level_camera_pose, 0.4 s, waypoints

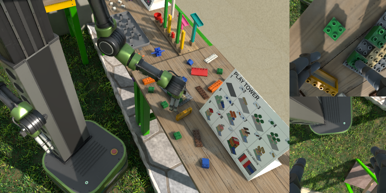R -486 1096 605, 0 100 0, 80 0 -60, 126, tips 0 -75 146, 12 74 147, -12 74 147. L 168 1143 854, 1 100 1, 39 -1 92, 69, tips 0 44 144, 12 -42 146, -12 -43 146. Base. Camera 1942, 0 79 62, 100 0 0
R378774401500600500580500440126t500500500i500500500m500500500 L542786464501600501539499592069t500500500i500500500m500500500 B500500500

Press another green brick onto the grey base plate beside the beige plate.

L541791464501600500539500592070t500501502m500499500
